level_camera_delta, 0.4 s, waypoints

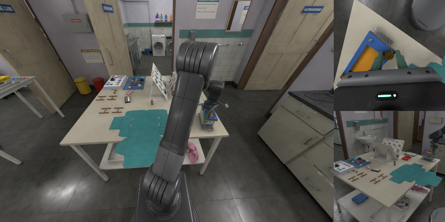R 283 531 572, 0 100 0, -76 0 -64, 33. Base. Head -4 40. Camera 674, 0 64 76, 100 0 0

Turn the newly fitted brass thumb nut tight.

R500500500500391500500 B500500500 E501500
